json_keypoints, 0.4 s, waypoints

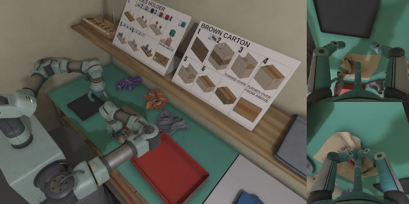R 430 10 55, 15 -3 -99, -33 94 -8, 0, tips 0 -10 142, 7 2 142, -6 4 141. L 497 277 119, 0 0 -100, 76 65 0, 70, tips 0 42 147, 37 -21 147, -37 -21 146. Base. Camera 47 -579 1043, 53 46 -71, 70 -71 6
{"right": {"points": [412.6, 13.8, 173.2, 433.6, 0.5, 55.4, 427.0, 19.5, 53.8], "thumb": [0.0, -9.5, 142.1], "index": [7.4, 2.4, 141.6], "middle": [-6.0, 3.5, 141.3]}, "left": {"points": [497.3, 276.8, 239.5, 531.4, 305.6, 119.4, 463.4, 247.5, 119.5], "thumb": [0.0, 42.5, 146.7], "index": [37.4, -21.2, 147.0], "middle": [-37.1, -21.4, 146.4]}, "base": [0.0, 0.0, 0.000]}

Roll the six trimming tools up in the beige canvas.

{"right": {"points": [414.8, 12.8, 176.9, 440.0, -12.9, 60.1, 424.9, 30.6, 56.4], "thumb": [0.0, 13.1, 126.2], "index": [-22.3, -12.4, 114.7], "middle": [21.7, -12.6, 115.4]}, "left": {"points": [497.2, 276.8, 239.4, 531.7, 306.0, 119.4, 463.0, 247.4, 119.5], "thumb": [0.0, 42.0, 146.7], "index": [37.7, -21.3, 147.0], "middle": [-37.6, -21.6, 146.5]}, "base": [0.1, 0.1, 0.000]}
